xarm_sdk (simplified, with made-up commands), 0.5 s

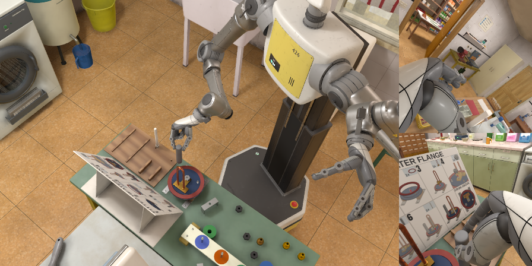R 523 -67 985, 39 45 -80, 76 -65 0, 10, tips 16 32 134, 17 68 135, 7 48 68, -11 47 60. L 397 520 1517, 97 9 -22, 10 -99 5, 104, tips 9 10 133, 25 -112 135, 6 -113 135, -11 -113 131. Base. Camera 890 697 2363, -29 -47 -83, -87 48 3
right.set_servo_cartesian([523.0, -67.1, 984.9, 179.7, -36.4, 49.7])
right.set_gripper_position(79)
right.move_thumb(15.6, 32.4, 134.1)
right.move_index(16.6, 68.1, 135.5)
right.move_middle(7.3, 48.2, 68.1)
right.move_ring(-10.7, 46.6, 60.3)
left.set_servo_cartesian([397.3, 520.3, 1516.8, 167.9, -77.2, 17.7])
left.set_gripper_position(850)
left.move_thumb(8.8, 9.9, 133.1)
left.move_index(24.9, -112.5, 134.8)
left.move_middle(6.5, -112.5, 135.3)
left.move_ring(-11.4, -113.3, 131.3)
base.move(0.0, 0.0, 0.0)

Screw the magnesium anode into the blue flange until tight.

right.set_servo_cartesian([494.0, -5.6, 999.0, 179.7, -36.4, 83.3])
right.set_gripper_position(0)
right.move_thumb(15.6, 46.4, 130.1)
right.move_index(18.7, 54.3, 131.4)
right.move_middle(7.2, 48.3, 68.0)
right.move_ring(-10.7, 46.8, 60.3)
left.set_servo_cartesian([397.7, 520.3, 1516.9, 168.1, -77.3, 17.4])
base.move(-0.2, 0.1, 0.0)
